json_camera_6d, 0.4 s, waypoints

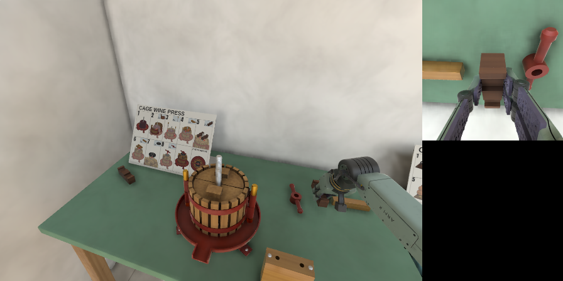R 412 201 739, 9 50 86, -98 -10 16, 29. Base. Camera 617, 0 -86 -51
{"arm": {"position": [0.412, 0.201, 0.739], "rotation": [-0.162, 0.863, -0.478, -0.982, -0.095, 0.161], "gripper": 0.029}, "base": [0.000, 0.000, 0.000]}

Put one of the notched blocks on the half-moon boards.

{"arm": {"position": [0.383, 0.142, 0.711], "rotation": [-0.169, 0.863, -0.476, -0.981, -0.100, 0.168], "gripper": 0.000}, "base": [0.000, 0.000, 0.000]}
